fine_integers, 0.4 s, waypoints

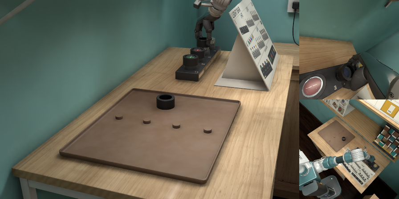R -33 -685 97, 0 -1 -100, -48 -88 0, 51, tips 15 13 125, 23 80 125, 7 79 125, -10 43 56, -22 42 51. Base. Camera 1321 112 494, -71 -58 -39, -62 78 -3
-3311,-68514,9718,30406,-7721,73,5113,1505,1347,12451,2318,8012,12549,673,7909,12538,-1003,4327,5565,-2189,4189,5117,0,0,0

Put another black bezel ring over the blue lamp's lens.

-3271,-68461,9442,30406,-7720,62,3604,1680,3660,12044,2187,6910,12431,675,6790,12262,-1015,4354,5538,-2113,4106,5084,4,4,-3
